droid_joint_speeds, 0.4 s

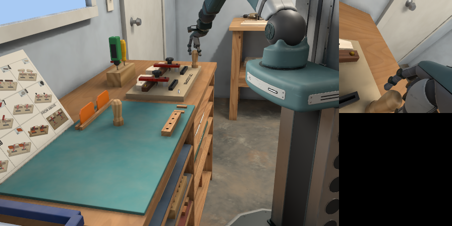R joints 89 53 75 13 0, 94 -725 902, 0 -4 -100, 1 -100 4, 10, tips -4 31 124, 34 68 126, 6 44 72. Torso joints 635. Base. Camera 671 858 1284, -24 -89 -39, -96 27 -3

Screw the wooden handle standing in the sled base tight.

[0.00, 0.00, 0.00, 0.00, 0.00, 1.00, 0.042, 0.024, 0.000, -0.022, -0.030, -0.009, 0.000, 0.000, 0.000, 0.000, 0.000, 0.000, 0.000]
